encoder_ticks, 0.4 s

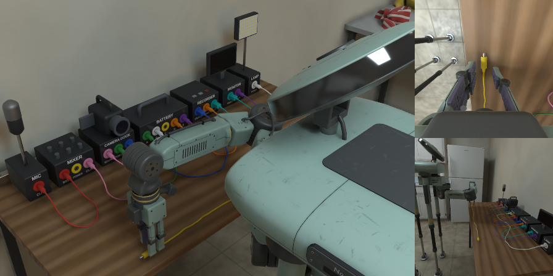R joints 48 96 -75 136 105 -96 -1, 526 113 42, 0 0 -100, 100 1 0, 34. Torso joints 576. Base. Camera -182 580 905, 61 -57 -55, -68 -73 0
2597,3145,1196,3598,3245,958,2035,34,576,0,0,2048

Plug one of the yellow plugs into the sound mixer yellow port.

2596,3139,1184,3600,3233,962,2038,23,576,0,0,2048
